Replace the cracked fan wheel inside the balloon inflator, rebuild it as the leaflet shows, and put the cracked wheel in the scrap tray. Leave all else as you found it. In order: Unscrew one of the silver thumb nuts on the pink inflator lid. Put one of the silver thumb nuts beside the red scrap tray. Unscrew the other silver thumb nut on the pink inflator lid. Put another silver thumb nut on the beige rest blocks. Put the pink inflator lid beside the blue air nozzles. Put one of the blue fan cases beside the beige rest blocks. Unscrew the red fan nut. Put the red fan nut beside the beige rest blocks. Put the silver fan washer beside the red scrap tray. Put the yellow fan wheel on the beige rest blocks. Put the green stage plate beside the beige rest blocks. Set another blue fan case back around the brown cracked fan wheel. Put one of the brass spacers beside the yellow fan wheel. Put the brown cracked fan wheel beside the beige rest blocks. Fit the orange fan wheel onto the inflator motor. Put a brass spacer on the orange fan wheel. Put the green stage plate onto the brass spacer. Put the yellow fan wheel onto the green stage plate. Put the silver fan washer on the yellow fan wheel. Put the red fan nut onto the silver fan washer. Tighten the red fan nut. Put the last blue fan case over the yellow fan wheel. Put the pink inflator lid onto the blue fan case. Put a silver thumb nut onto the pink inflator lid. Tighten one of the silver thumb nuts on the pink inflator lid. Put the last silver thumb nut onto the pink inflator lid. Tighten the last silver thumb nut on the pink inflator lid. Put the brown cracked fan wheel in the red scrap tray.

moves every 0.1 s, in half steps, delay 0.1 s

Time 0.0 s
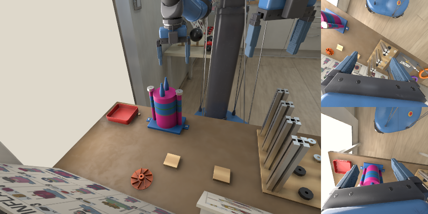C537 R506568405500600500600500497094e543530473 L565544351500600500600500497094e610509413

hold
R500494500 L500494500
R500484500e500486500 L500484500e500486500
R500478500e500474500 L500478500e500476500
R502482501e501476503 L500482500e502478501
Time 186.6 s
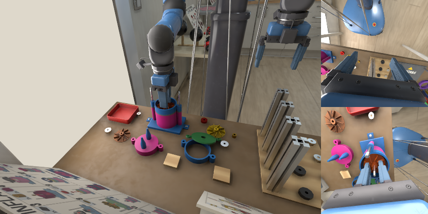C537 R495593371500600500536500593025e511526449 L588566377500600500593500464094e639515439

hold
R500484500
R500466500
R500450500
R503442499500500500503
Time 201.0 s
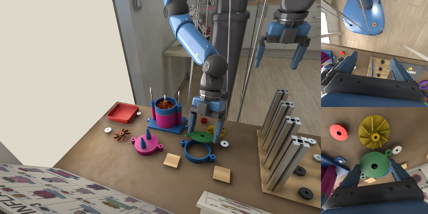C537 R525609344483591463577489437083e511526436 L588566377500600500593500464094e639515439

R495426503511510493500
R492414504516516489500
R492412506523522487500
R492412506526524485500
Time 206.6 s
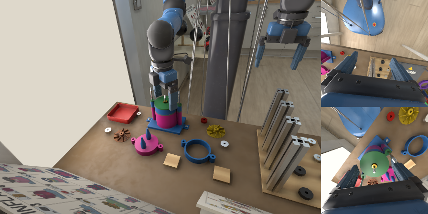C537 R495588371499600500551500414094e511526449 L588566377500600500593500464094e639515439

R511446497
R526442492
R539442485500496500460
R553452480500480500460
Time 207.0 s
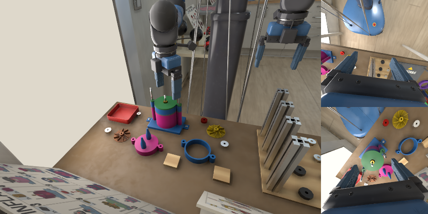C537 R500575369499600499552500415094e510526448 L588566377500600500593500464094e639515439

R564466477501458498460
R569484477503432499500
R571498475502412501460
R571512475500404500460
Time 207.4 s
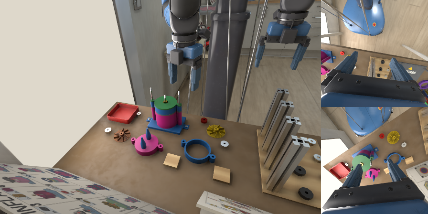C537 R515571364499600500586501449058e509526442 L588566377500600500593500464094e639515439

R569524477501402498467
R562536478501404498500
R558546479501404498500
R550556483500404500500
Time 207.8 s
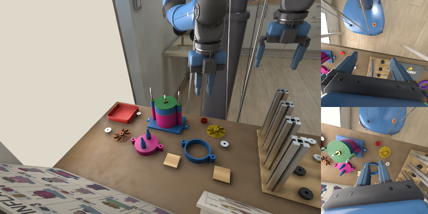C537 R530579359499600500598501521025e511526436 L588566377500600500593500464094e639515439

R543562485500404500500
R535566489501402498500
R528568490501406498500
R519570494498424499500
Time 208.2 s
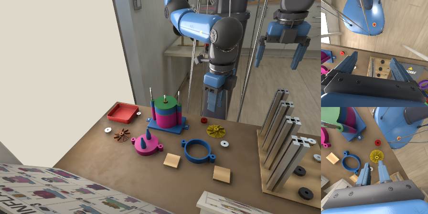C537 R538593356499600500559500581025e513526431 L588566377500600500593500464094e639515439

R514570496498446499500
R509562499500472500500
R505550497501490498500
R503536499
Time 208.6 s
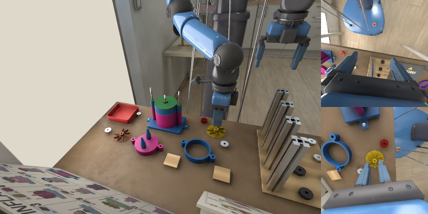C537 R540608356500600501535499594025e515525427 L588566377500600500593500464094e639515439

R500522500
R500510500
hold
hold
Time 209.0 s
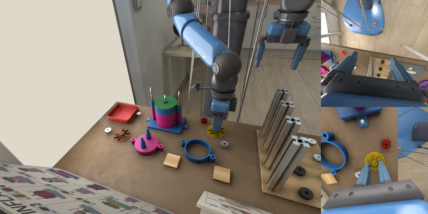C537 R540610356500600500536500593025e515525426 L588566377500600500593500464094e639515439

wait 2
R499510502
R499520502
R502518501
R502508501
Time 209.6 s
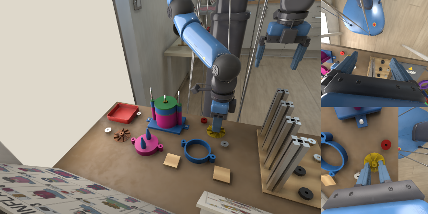C537 R540613356500600500536500593025e515524425 L588566377500600500593500464094e639515439

R500504500
hold
R500500500500502500487
R500500500
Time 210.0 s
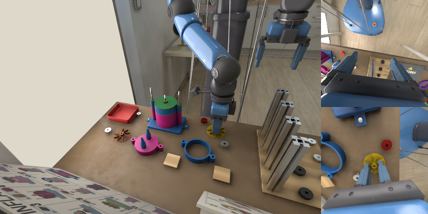C537 R540614356500600500536500593025e516524425 L588566377500600500593500464094e639515439

hold
hold
hold
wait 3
R500484500
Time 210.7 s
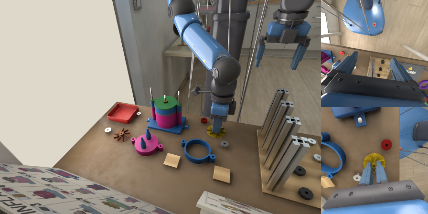C537 R540614356500600500537500593015e516524425 L588566377500600500593500464094e639515439

R500466500
R497444501
R495428503
R491414503
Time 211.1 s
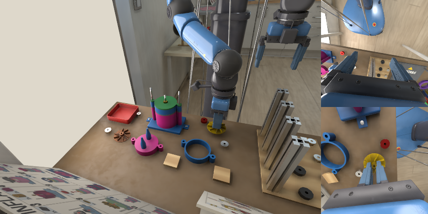C537 R540605356500600500537500593015e514525429 L588566377500600500593500464094e639515439

R483408507
R472406510
R460412514
R446420518
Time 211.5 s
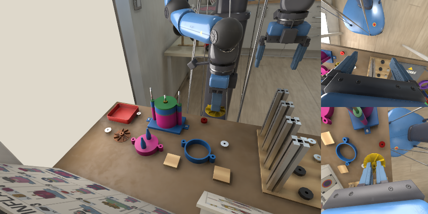C537 R535585357500600500537500593015e512526435 L588566377500600500593500464094e638515439

R436432523
R423446527
R415462529
R408478530
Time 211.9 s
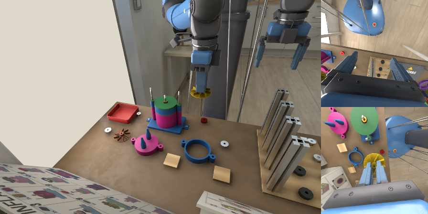C537 R520571363501600500537500593015e509526442 L588566377500600500593500464094e638515439

R405490532
R412506530
R423522527
R448538518
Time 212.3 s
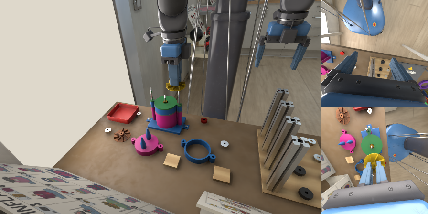C537 R501570369501600500537500593015e510526447 L588566377500600500593500464094e639515439

R472544510
R489534503
R497518501
R500506500
